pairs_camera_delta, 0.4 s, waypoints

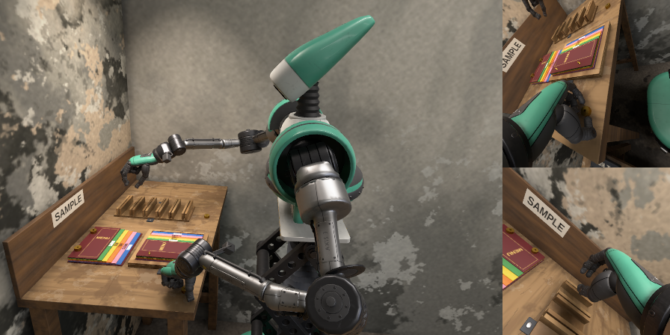R -443 59 1205, -39 88 28, -91 -32 -26, 21, tips 15 29 125, 24 65 125, 6 65 125, -10 40 66, -21 39 60. L -186 345 893, -6 93 36, 56 33 -76, 17, tips 17 -24 105, 17 -69 107, 6 -43 75, -10 -40 66, -21 -39 60. Base. Camera 1500, 6 -94 -35

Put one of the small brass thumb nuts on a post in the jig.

R: position x=-1 y=+0 z=+0 grip=+1 thumb thumb_x=+0 thumb_y=+0 thumb_z=+0 index index_x=+0 index_y=+0 index_z=+0 middle middle_x=+0 middle_y=+0 middle_z=+0 ring ring_x=+0 ring_y=+0 ring_z=+0 little little_x=+0 little_y=+0 little_z=+0 | L: position x=+2 y=+1 z=+0 rotation rx=+0.0 ry=+0.1 rz=-0.2 grip=-6 thumb thumb_x=+1 thumb_y=-4 thumb_z=+1 index index_x=+0 index_y=+4 index_z=+1 middle middle_x=+0 middle_y=+0 middle_z=+0 ring ring_x=+0 ring_y=+0 ring_z=+0 little little_x=+0 little_y=+0 little_z=+0 | base forward=+0 left=+0 turn_left=+0.0
